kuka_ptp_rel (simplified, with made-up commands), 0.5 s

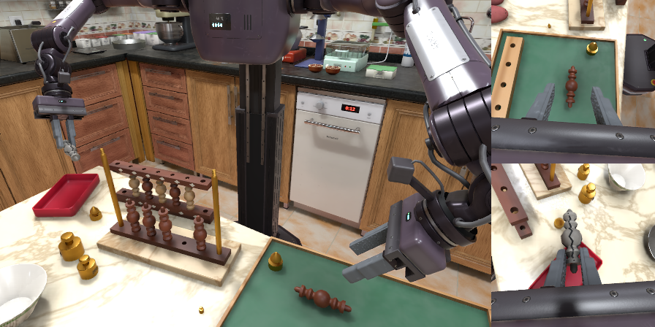R joints 96 97 -119 114 -35 7 33, 442 -347 174, 45 41 -79, 88 -38 30, 18. L joints 89 38 -138 36 -42 76 16, 581 382 163, -5 -63 -78, -100 9 0, 50. Torso joints 801. Base. Camera 948 348 512, -82 -32 -48, -36 93 -1

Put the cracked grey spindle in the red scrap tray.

R: PTP_REL {A1 -4.25, A2 -0.87, A3 -6.15, A4 -11.01, A5 12.35, A6 12.53, A7 13.16}
R: GRIP(0.5)
L: PTP_REL {A1 -0.04, A2 -0.04, A3 -0.01, A4 -0.07, A5 0.04, A6 0.05, A7 0.03}
